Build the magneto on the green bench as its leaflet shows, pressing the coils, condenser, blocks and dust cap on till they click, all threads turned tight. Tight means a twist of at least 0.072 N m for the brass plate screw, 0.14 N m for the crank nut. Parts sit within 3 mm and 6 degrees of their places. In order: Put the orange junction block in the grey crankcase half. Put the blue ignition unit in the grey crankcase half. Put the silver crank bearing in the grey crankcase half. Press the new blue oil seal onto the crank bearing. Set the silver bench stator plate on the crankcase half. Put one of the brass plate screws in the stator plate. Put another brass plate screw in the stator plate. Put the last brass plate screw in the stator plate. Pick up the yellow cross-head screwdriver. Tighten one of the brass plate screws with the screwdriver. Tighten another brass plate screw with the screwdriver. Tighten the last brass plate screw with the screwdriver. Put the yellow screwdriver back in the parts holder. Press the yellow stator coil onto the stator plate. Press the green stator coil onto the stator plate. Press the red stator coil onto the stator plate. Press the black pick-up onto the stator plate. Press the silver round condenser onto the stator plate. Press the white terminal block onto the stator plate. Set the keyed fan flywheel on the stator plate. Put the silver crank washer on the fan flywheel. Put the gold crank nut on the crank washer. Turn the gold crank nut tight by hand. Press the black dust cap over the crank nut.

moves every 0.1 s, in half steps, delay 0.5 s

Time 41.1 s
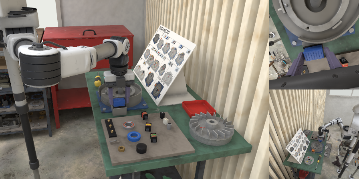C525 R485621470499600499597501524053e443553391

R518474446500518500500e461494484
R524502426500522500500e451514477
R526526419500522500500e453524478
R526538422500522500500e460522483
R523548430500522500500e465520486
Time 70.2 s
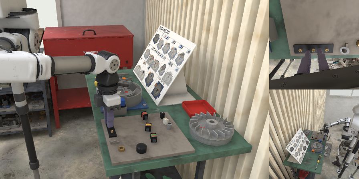C525 R478627438500600500543500410018e410550380

hold
hold
hold
hold
hold
hold
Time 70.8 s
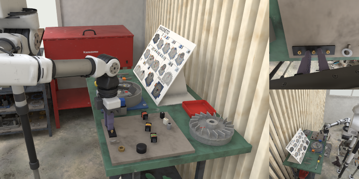C525 R478628438500600500543500410018e410551380

hold
R500486500
R500470503
R499456514500510500500
R499450531500522500500
R499452552500530500500
R499458566500536500500
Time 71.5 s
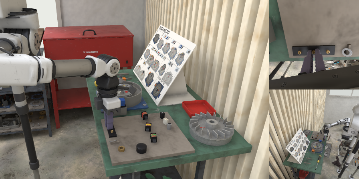C525 R478627438500600500543500410008e410550380

R497466576501538501500
R497472579501538501500
R498476581500538500500
R498480581500538500500e574484527
R500482582503538500500
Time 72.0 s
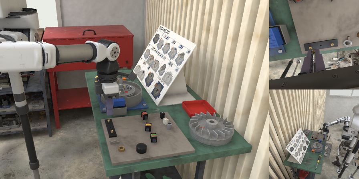C525 R477615447500600499524499403008e416544382

R498486583503538500500
R498488583500538500500
R498490583500538500500
R500492582500538500500
R498496583503538500500
